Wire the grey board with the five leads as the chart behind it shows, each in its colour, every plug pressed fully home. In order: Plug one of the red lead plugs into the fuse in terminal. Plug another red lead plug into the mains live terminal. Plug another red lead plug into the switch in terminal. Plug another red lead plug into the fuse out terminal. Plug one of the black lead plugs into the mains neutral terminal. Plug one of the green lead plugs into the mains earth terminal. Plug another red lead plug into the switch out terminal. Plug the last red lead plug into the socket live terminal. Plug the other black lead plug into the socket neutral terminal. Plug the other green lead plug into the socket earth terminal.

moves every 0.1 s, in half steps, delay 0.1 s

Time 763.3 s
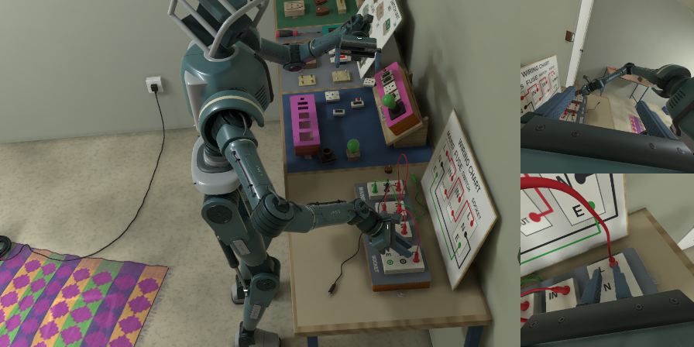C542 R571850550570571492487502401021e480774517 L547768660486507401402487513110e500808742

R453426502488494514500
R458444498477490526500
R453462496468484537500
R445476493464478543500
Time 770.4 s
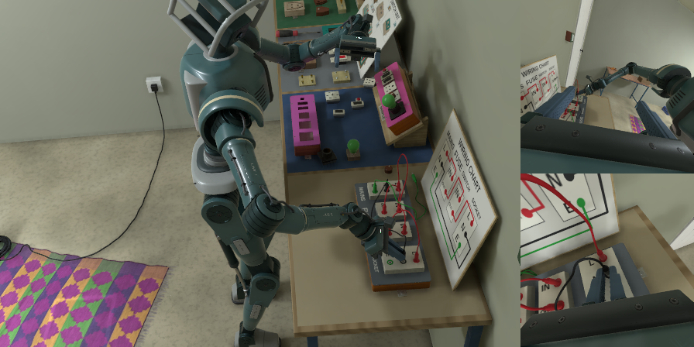C542 R567852545569571491486502401010e475772516 L547768660486507401402487513110e500808742

hold
hold
R494520497500500506500
R492534497
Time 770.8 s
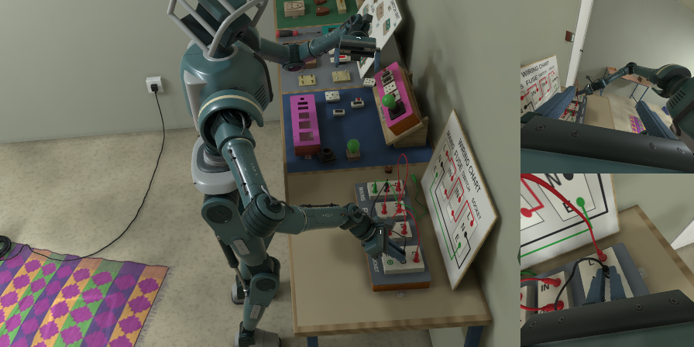C542 R568852545569572492486502401010e475772516 L547768660486507401402487513110e500808742

R489540494500502508500
R486544494499502511500
R486550494501502513500
R485552492
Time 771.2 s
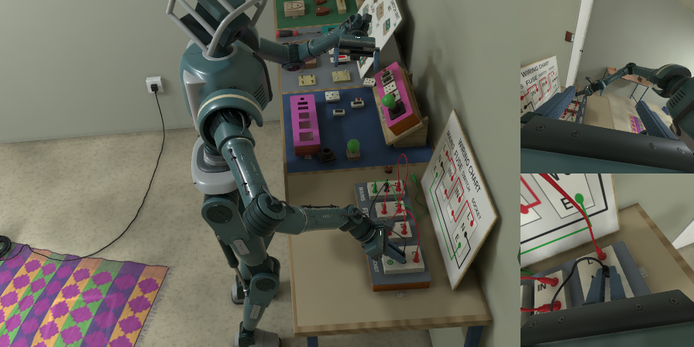C542 R568854545570571491486501401010e476773516 L547768661486506401402487513110e500808742

R483546493501502513500
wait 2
R490528495500500508500
R496512498500500506500
R499504499500500503500
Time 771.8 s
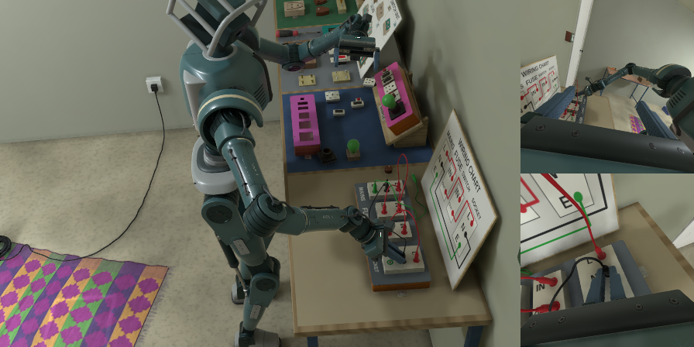C542 R568855545570571491486502401010e476774516 L547768661486506401402487513110e500808742

R500498500500500500500
R500496500
hold
hold
R499500514500500500510
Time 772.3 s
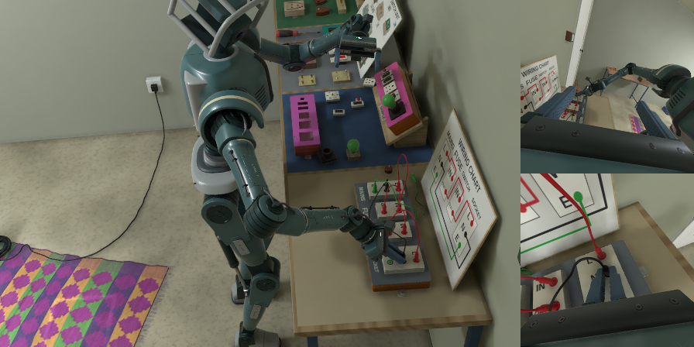C542 R568855545569572491486502401010e476774516 L547768660486507401402487513110e500808742

R499502525500500500509
R496502522
R492500518
R476486521
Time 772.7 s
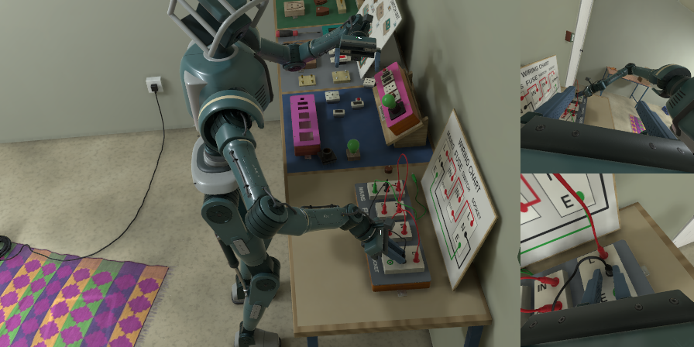C542 R568855546570571490485501401020e477774516 L547768660486507401402487513110e500808742

R456464523
R445432526
R446414511
R465410512503500500500
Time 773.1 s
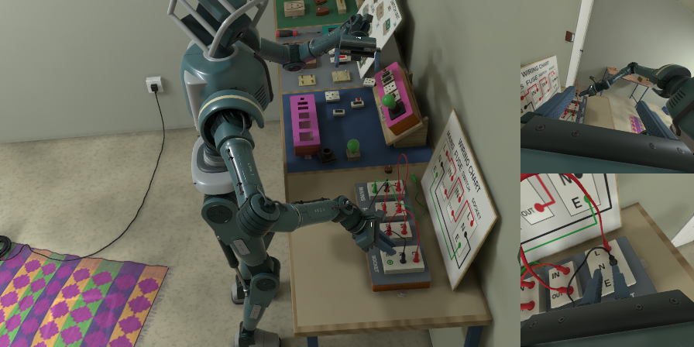C542 R560846550570571491486501401019e470769514 L547768660486507401402487513110e500808743

R489408521508504500500
R509408540524516505500
R524412562542528511500
R537428580549532512500
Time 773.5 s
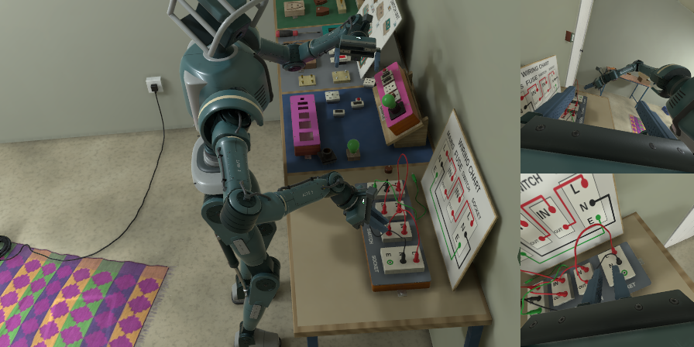C542 R556826555568573493480510402019e463763512 L547768660486507401402487513110e500808742

R546446590549536515500e587508516
R552464599549538515500
R554478602547538517500
R557492605544538519500
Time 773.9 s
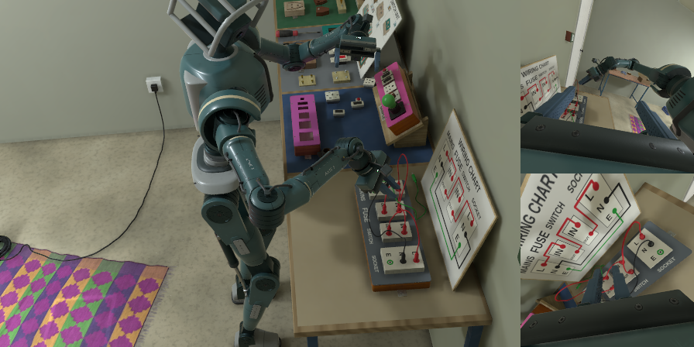C542 R565813574558581505453538421019e481765517 L547768660486507401402487513110e500808742

R558502606543538521500
R558512606543538521500e592520566
R557520605541540522500e583520571
R557530602540540523500e575526577
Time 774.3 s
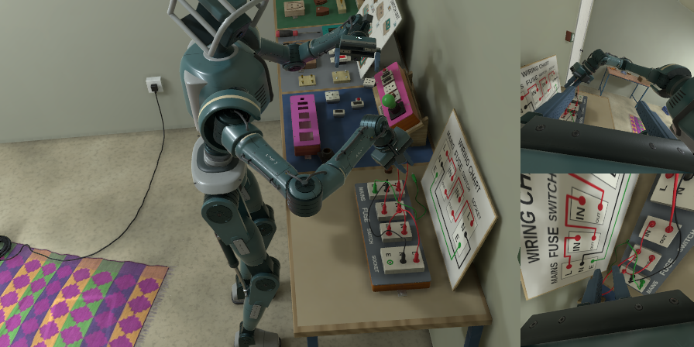C542 R577813598547587517426549454019e503770530 L547768660486507401402487513110e500808742

R556540601537540526500e567532583
R552548596534540526500e555536585
R546560593534540526500e545538586
R541574587534540529500
